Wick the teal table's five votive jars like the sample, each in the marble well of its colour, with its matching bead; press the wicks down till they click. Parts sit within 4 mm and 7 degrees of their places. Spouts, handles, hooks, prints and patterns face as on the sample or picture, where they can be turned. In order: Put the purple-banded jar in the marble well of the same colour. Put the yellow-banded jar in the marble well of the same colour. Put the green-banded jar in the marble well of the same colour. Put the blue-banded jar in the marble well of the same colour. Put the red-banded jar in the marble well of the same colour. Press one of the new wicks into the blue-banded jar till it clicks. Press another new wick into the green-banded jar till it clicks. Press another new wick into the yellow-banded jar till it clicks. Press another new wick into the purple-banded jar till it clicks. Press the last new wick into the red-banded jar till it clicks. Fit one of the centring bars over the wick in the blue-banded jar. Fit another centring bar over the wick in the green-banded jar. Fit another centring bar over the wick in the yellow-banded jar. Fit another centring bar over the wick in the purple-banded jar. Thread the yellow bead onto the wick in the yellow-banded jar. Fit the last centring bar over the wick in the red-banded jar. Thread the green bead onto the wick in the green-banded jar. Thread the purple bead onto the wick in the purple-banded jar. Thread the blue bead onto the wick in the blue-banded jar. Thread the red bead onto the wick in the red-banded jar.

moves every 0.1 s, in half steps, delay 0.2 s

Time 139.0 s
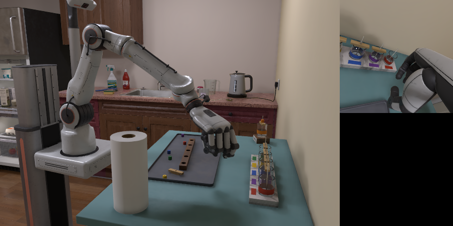C513 R541597488510599490564486424011t525543654i525590657m509561605r486557594l470556584e425488549

R385532521497544503500
R385532521497540503500
R385532521497538503500
R393532519498534504500
R419530516500524503500
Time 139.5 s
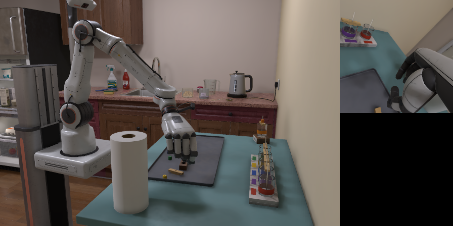C513 R511605493506599485530483406011t525543654i525590657m509561605r486557594l470556584e413484555

R444526511501516504500
R470516504
hold
hold
hold
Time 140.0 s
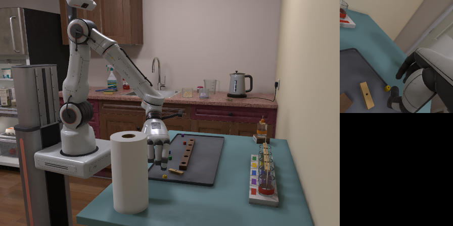C513 R492611497503598483511483402011t525543654i525590657m509561605r486557594l470556584e409483557

R503518500
R508534501
R508540501
R503536500t500502501i500497500
R498522501t500505501i501495500
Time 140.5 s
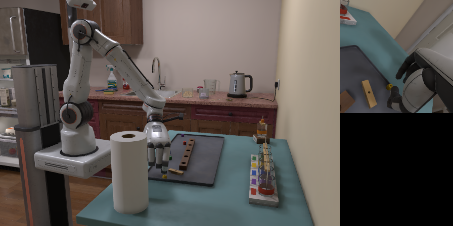C513 R493615497501599483511483402011t525543654i525590657m509561605r486557594l470556584e413484556

Rt500505500i501494500
Ri501494500
Rt500503499i500499499
Rt500502500
Rt500498500i500498499
